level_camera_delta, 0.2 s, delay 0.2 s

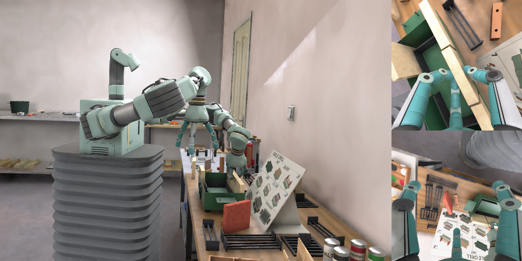R 6 206 1197, 1 100 0, 16 0 99, 142, tips 0 -82 147, 71 41 147, -71 41 147. L 193 399 1547, -2 87 50, 100 0 4, 13, tips 0 22 146, 7 -8 142, -7 -8 143. Base. Camera 517, 1 12 99, 100 -4 0

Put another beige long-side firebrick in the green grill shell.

R500500500500500500500 L500501500500500500508t500505500i504498500m496498500
